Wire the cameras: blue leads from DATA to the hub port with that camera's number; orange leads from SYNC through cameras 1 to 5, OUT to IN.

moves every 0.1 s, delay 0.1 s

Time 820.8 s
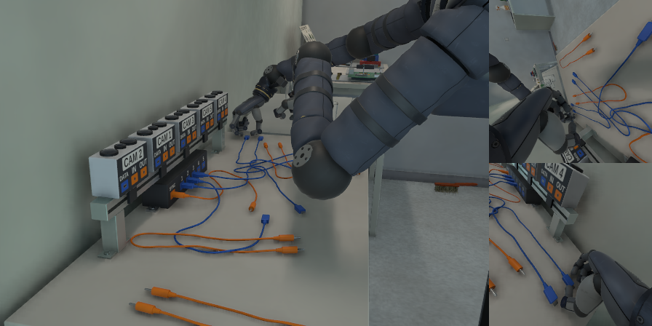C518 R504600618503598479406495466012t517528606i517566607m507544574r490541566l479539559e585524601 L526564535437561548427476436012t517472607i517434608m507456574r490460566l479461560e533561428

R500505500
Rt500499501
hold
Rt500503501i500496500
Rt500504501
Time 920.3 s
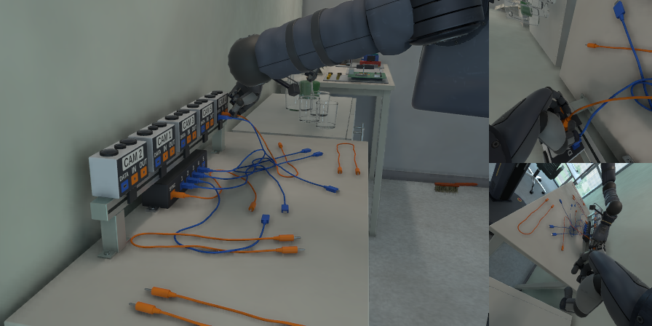C518 R555558645470595508468498405016t517525606i517569607m506543574r490540566l478539560e625510607 L493573573434574493483476405007t518468607i518437608m507456574r490460566l479461559e506524476

L510488497
L516482496
L520479495t500504500i500496500
L518482495
L512488497
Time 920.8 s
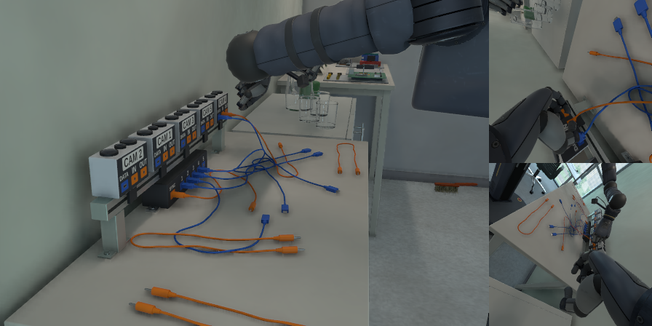C518 R555558645470595508468498405016t517525606i517569607m506543574r490540566l478539560e625510607 L501565571434574494482476405010t518471607i518435608m507456574r490460566l479461560e505521475

L506495498
hold
hold
L500500500
R500499499500501500500t500501500 L501499500
R499497495499506497500t500502500i500498500e510497500 L504497498500502500500
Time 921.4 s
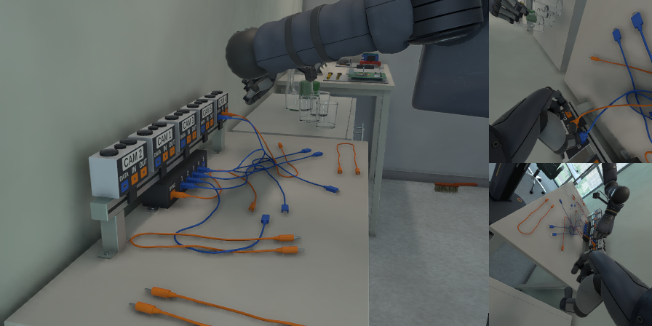C518 R555558645470595508468498405016t517525606i517569607m506543574r490540566l478539560e625510607 L503563571434575493483476405013t518472607i518434608m507456574r490460566l479461560e505521476

R498496489498513495500e520495502 L509496494500504500500
R497495478496521493500t500502500 L513495488500506500500
R495495467494526491500t500501500 L516495484500508501500
R494497461492527491500i500498499 L516496481500509501500
R494500460491527493500t500499500i500500501 L514498479500510500500
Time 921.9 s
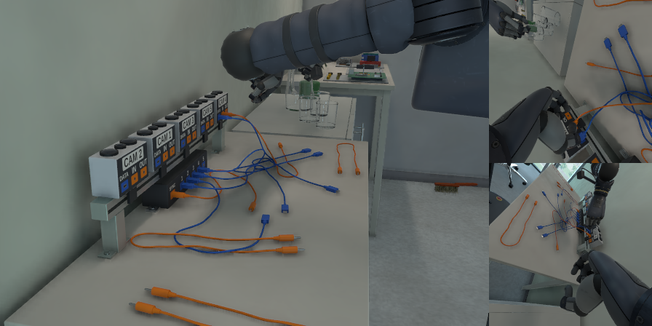C518 R554556634485598509439498421013t517528606i517567607m506543574r490540566l478539560e639508607 L509560566432574500473476407013t518472607i518434608m507456574r490460566l479461560e502521470

R494503461491527494500t500499500 L512499479500510500500
R494505461490527494500 L512499479501510501500
R494508460489526495500 L512500479501510501500
R494510461489526496500i500499499 L511501479500510501500e492498481
R495513462489526497500 L511501479500510500500e492497480
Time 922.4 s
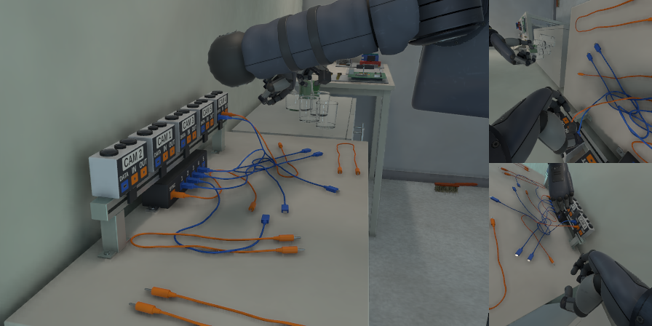C518 R552559612498600496409497460013t517527606i517567608m506543574r490540566l478539560e650507606 L516560555433573514456476413013t518472607i518434608m507456574r490460566l479461560e497522459

R495517462489526498500 L511501478500510500500
R495521463489525499500 L510502478500510500500
R495525465489525500500 L509502478500510501500
R495532469490524501500e502505499 L509502478500511501500
R496538472491522502500e498509499 L509502479500511501500
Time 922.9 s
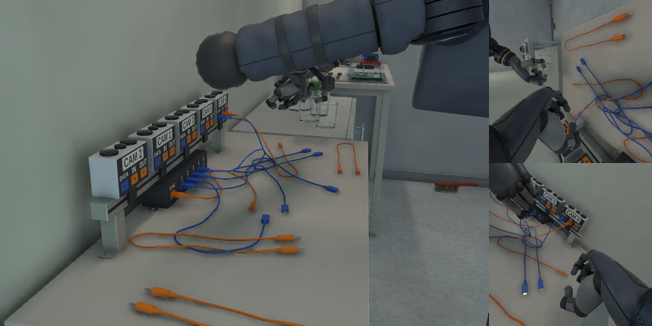C518 R549570592495597478400496506013t517527606i517566607m506543574r490540566l478539560e654509605 L522561544436572527441476423013t518472607i518434608m507456574r490460566l479461560e493521446

R497542477492518502500e495515499 L509502480500510500500
R499544484494514502500e494520498 L508502482500510500500
R499536492496510502500e494518498 L505502487500508500500
R499525497498506501500 L502501493501506500500
R500513500
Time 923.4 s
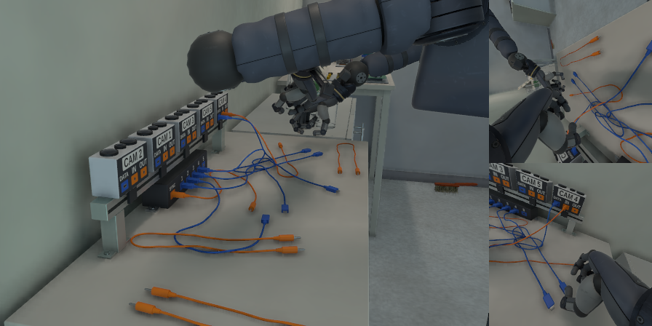C518 R547591583484594470405495532013t517527606i517566607m506543574r490540566l478539560e651517604 L526562535441571538429476434013t518472607i518434608m507456574r490460566l479461560e492521437

R500505501500501500500 L500500499500501500500
R500500501
hold
hold
hold
R500505500
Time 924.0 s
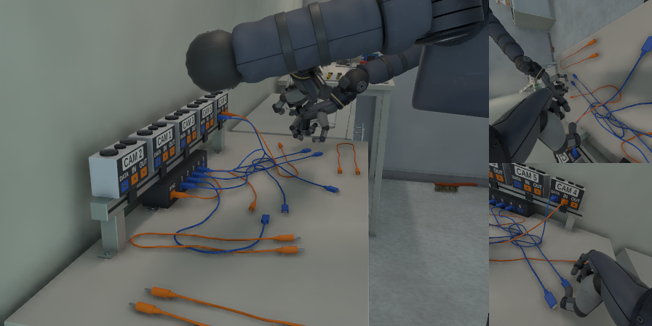C518 R547593583484594469406495534013t517527606i517566607m506543574r490540566l478539560e651518604 L526562535442571540427476436013t518472607i518434608m507456574r490460566l479461560e492520436

R500510500
R500515500500501500500
R499517500
R500516500
R500511500
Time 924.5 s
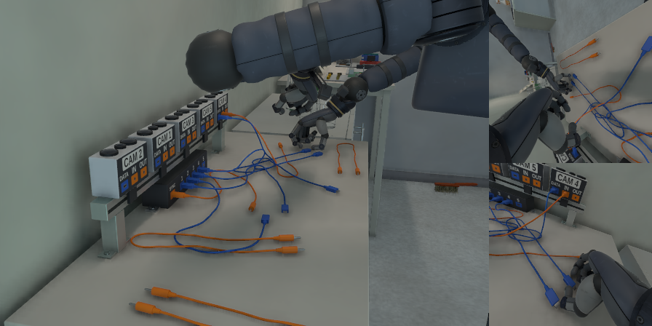C518 R547600583484594470406495534013t517527606i517566607m506543574r490540566l478539560e649522603 L526562535442571540427476436013t518472607i518434608m507456574r490460566l479461560e492520436

R500505500
Rt499500501
Rt500504501i501495500
hold
Ri500495500
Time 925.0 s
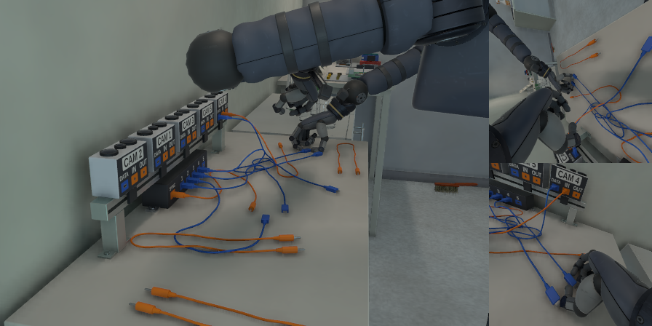C518 R547601583484594470406495534008t518530605i518563608m506543574r490540566l478539560e649522603 L526562535442571540427476436013t518472607i518434608m507456574r490460566l479461560e492520436

Rt499502501i500495500
Rt499499501i500499500
Rt499501500i500497498m500500499r500500499l501500499
Rt500504499i501495497m500500497r500500497l501500497
Rt500505499i501495497
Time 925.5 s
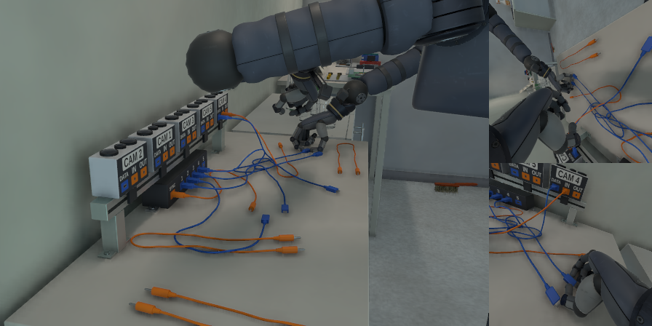C518 R547601583484594470406495534005t519532605i518560607m506543573r490540564l479539558e649522603 L526562535442571540427476436013t518472607i518434608m507456574r490460566l479461560e492520436

Rt500506499i501494498m500500497r500500497l501500497
Ri501493498m500500497r500500497
Rm500500497l500500498
Ri501493497m500500497r500500497l500500498
Rm500500497l500500498
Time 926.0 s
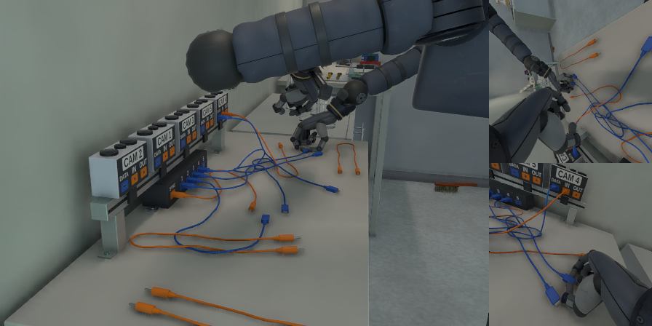C518 R547601583483594470406495534003t519533605i518559608m507543568r490540560l479540554e649522603 L526562535442571540427476436013t518472607i518434608m507456574r490460566l479461560e492520436

R500497499500499500500m500500497r500501497l500501498 L500501500
R499487497500496500500 L500502500
R494475493500492500500t500504498i501494497m500501498l500501498 L500503500
R490465486500487500500t500502499i501496498m500501498r499501499 L500504500
R485464477500482500500t500501499i501497498m500501500r499502500l500501500 L500505500
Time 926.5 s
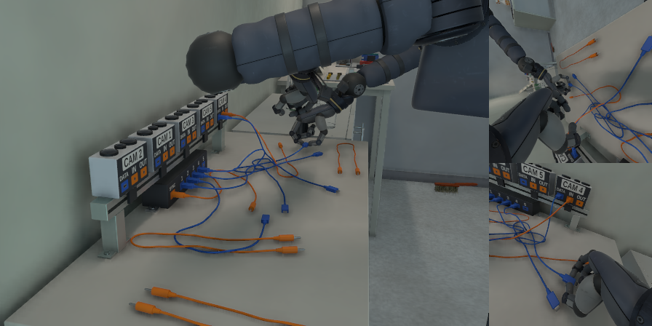C518 R545592580487594468403495524004t518533606i518559608m507544564r490541557l478541551e647517605 L526563535442571540427476436013t518472607i518434608m507456574r490460566l479461560e492521436

R482470472500480500500l500500501 L500506500
R479476469500479500500m500500502r500500501 L500506500
R478481468500478500500 L500506500
R477484467500477500500r500500501l501500501e463501501 L500505500
R477487466500477500500r500500501e460502499 L500505499
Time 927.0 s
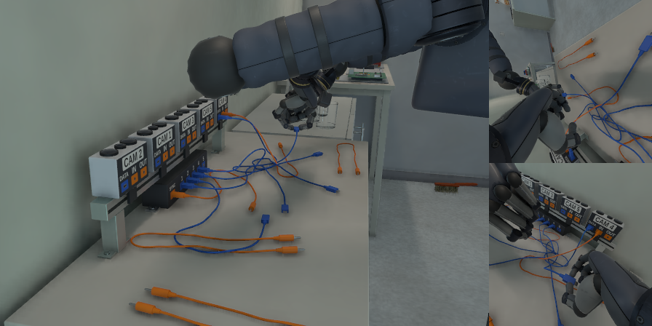C518 R535579564500594466401495485004t518533606i519560608m507544565r490542558l478541553e632515606 L526566535442571539427476436013t518472607i518434608m507456574r490460566l479461560e492523436

R477490465499478500500e458505496 L500505499
R477494465499478500500 L500506500
R478497467500477500500 L500505500
R480500469500477500500 L500505500
R484503475500481500500i500497499 L500505500
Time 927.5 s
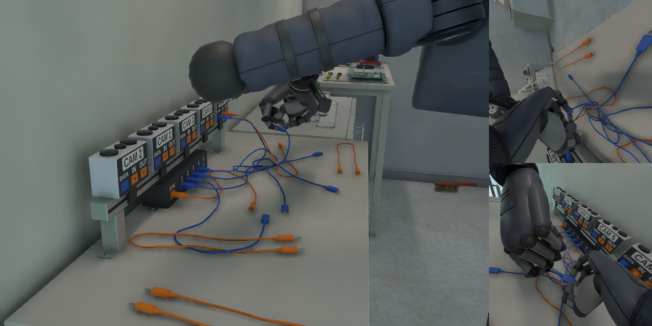C518 R524576546515594469416495445004t518533606i519560608m507544565r490542559l479541553e609519602 L526569535442571540427476436013t518472607i518434608m507456574r490460566l479461560e493525436

R489505483500486500500
R494504492500491501500 L500502500
hold
hold
R501500500
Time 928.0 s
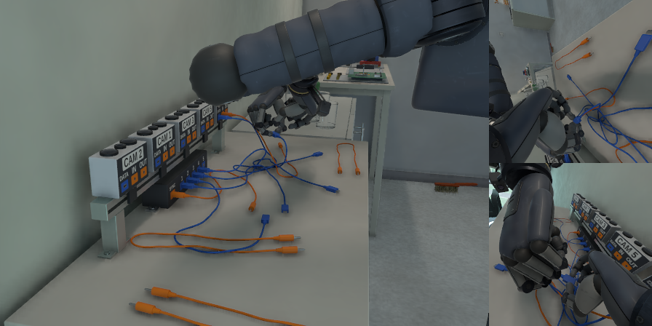C518 R521578541519594471425494434004t518533606i518560608m507544565r490542559l479541553e602522598 L526570535442571540427476436013t518472607i518434608m507456574r490460566l479461560e493525435

hold
L499501500500501501500
L499504501500502501500
L497508502501504502500
L496511503502505502500
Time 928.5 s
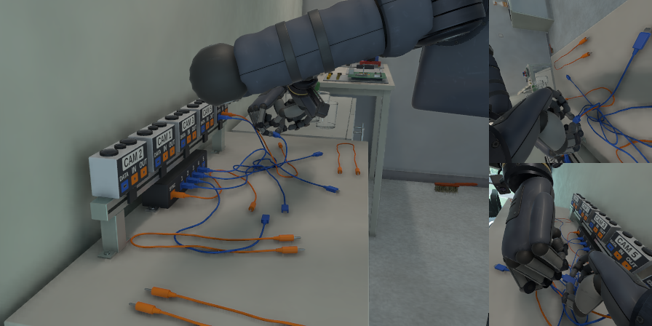C518 R521578541519594471425494434004t518533606i518560608m507544565r490542559l479541553e602522598 L525572536442570542426475438013t518472607i518434608m507456574r490460566l479461560e493526435

L495513503502505502500
L495513503501505502500
L496511503501505503500t500498499i500501499
L497508503501504502500t500496498i500504498m500500499r500500499l500500499
L499505502501503501500t500499500i500501500m499500500r500499500l501500500
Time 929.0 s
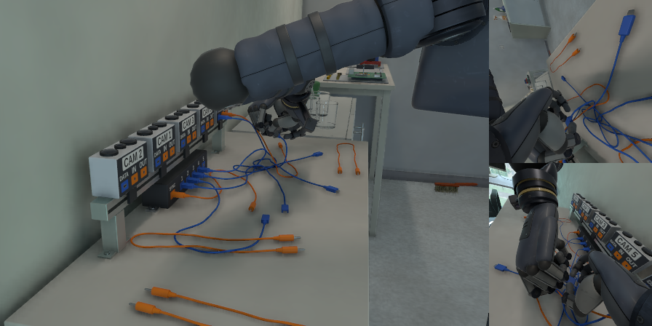C518 R521578541519594471425494434004t518533606i518560608m507544565r490542559l479541553e602522598 L523577538443566548422473444010t518471606i518435607m507456574r490460566l479461559e494527434

R500500500 Lt500498500i500502500m500500499r500500499l500500499
Lt500495499i500504499m500500497r500500497l501500497
Lt500500501i500501501m500500501r500500501l500500501
Lt500500499i500501500m500500501r500500501l500500501
Lt500502501i500499501m500500502r500500502l500500502
